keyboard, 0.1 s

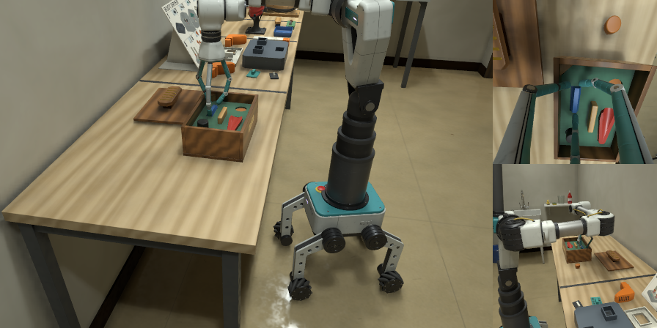R -99 549 1190, 0 100 0, 81 0 -59, 60, tips 0 -16 200, 17 6 200, -64 38 201. Base. Camera 633, 1 55 83, 100 -2 0

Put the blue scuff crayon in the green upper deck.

> r7
